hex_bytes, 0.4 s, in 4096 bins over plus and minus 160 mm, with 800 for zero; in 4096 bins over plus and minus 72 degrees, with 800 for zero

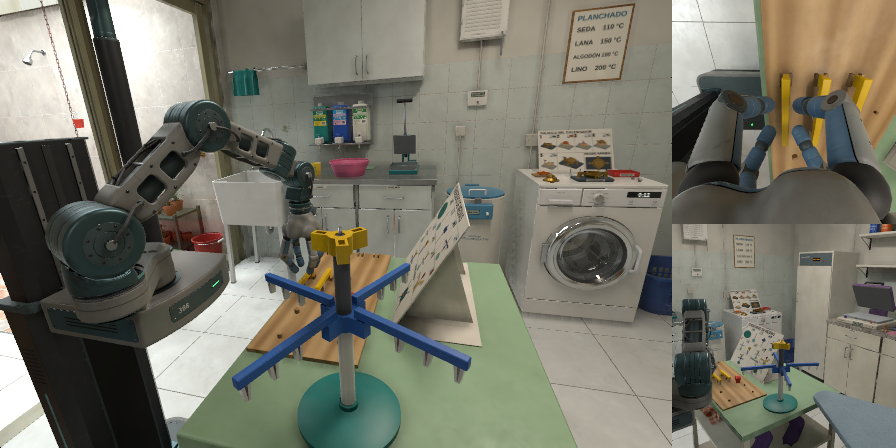R -108 398 875, 0 100 0, 50 0 -87, 40, tips 0 -30 158, 29 0 157, 0 30 158, -30 0 157. Base. Camera 471, -2 30 95, 100 5 0

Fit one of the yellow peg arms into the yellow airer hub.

80C81C91D800800800DE78008A37FA76E80080F8007687FF88E80080D800800800
